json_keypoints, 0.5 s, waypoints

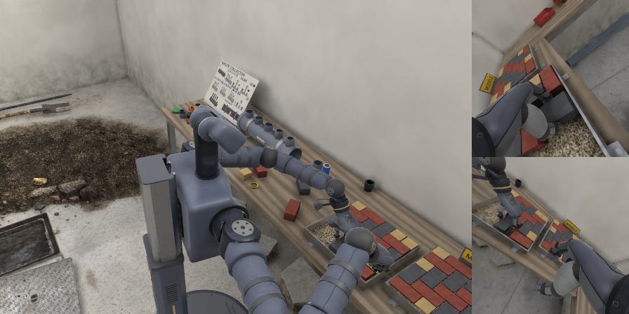R 410 -380 1011, 0 0 -100, 98 20 0, 55, tips 15 12 125, 24 82 125, 6 81 126, -10 40 66, -22 39 60. L 533 -151 834, -1 0 -100, -20 98 1, 42, tips 16 -18 124, 23 -75 125, 7 -75 125, -11 -43 56, -22 -42 51. Base. Camera -215 -871 1875, 32 76 -56, 93 -37 2
{"right": {"points": [410.3, -380.6, 1130.8, 374.0, -387.5, 1010.7, 447.0, -372.4, 1010.9], "thumb": [15.0, 11.7, 124.6], "index": [23.8, 81.6, 125.5], "middle": [6.3, 80.9, 125.6], "ring": [-9.9, 39.9, 66.3], "little": [-21.7, 38.8, 59.7]}, "left": {"points": [533.8, -151.7, 954.4, 526.7, -120.7, 834.6, 538.9, -181.7, 834.2], "thumb": [15.8, -17.9, 124.5], "index": [23.3, -75.1, 125.4], "middle": [6.8, -75.1, 125.3], "ring": [-10.6, -43.4, 55.7], "little": [-21.9, -41.9, 51.0]}, "base": [0.0, 0.0, 0.000]}

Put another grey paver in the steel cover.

{"right": {"points": [409.6, -380.3, 1131.2, 373.3, -387.4, 1011.0, 446.4, -372.2, 1011.3], "thumb": [14.9, 12.0, 124.5], "index": [23.8, 82.2, 125.5], "middle": [6.3, 81.5, 125.5], "ring": [-9.9, 39.8, 66.3], "little": [-21.4, 38.8, 59.7]}, "left": {"points": [533.4, -148.6, 944.4, 526.3, -116.4, 824.0, 539.9, -184.2, 824.9], "thumb": [15.9, -13.9, 124.7], "index": [23.4, -79.3, 125.5], "middle": [6.5, -79.3, 125.6], "ring": [-10.3, -42.9, 55.8], "little": [-21.5, -41.7, 51.2]}}
